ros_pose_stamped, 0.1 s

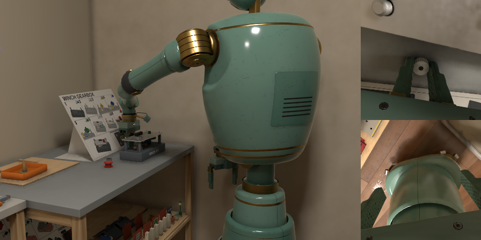R 282 -39 683, 0 0 -100, 0 -100 0, 110. L 588 262 817, 0 0 -100, -61 79 0, 21. Base. Camera -1004 871 1202, 87 -47 -15, -48 -88 0
right_pose: {position: {x: 0.2823, y: -0.0392, z: 0.6828}, orientation: {x: 1.000, y: 0.000, z: 0.000, w: 0.000}}
right_gripper: {position: 0.1100}
left_pose: {position: {x: 0.5883, y: 0.2623, z: 0.8165}, orientation: {x: -0.321, y: 0.947, z: 0.001, w: 0.002}}
left_gripper: {position: 0.0210}
base: {forward: 0.0000, left: 0.0000, turn_left: 0.000}

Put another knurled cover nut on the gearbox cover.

right_pose: {position: {x: 0.2824, y: -0.0391, z: 0.6827}, orientation: {x: 1.000, y: 0.000, z: 0.000, w: 0.000}}
left_pose: {position: {x: 0.5887, y: 0.2623, z: 0.8160}, orientation: {x: -0.320, y: 0.947, z: 0.001, w: 0.001}}
left_gripper: {position: 0.0000}
base: {forward: 0.0000, left: -0.0001, turn_left: 0.000}
